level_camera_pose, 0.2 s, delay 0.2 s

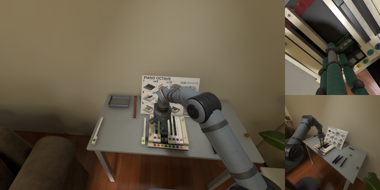R 115 738 495, 0 100 1, 100 0 -8, 28. Base. Camera 799, 0 67 75, 100 0 0
R529685374500600501600500492028 B500500500

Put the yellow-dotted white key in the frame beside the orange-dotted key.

R521677375503600501600497493031
